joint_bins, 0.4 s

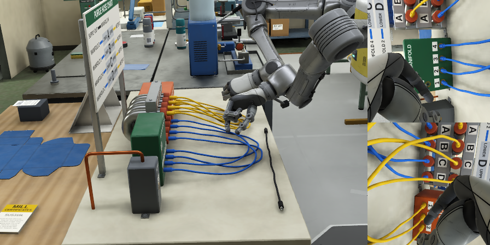R joints 90 36 -120 126 24 -102 81, 591 -138 117, 37 -72 -59, 90 44 3, 7, tips 16 34 134, 17 67 135, 7 47 80, -11 43 71. L joints 90 66 -124 132 5 -80 69, 608 294 160, 42 66 -62, -85 52 -2, 7, tips 16 -34 134, 17 -67 135, 7 -47 80, -11 -43 71. Torso joints 766. Base. Camera 702 1628 724, 4 -93 -37, -100 -2 -5

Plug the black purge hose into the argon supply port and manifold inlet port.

130 89 138 126 184 88 172 17 128 128 128 128 128 128 128 128 128 128 128 128 100 155 129 136 110 109 135 17 128 128 128 128 128 128 128 128 128 128 128 128 129 128 128 128
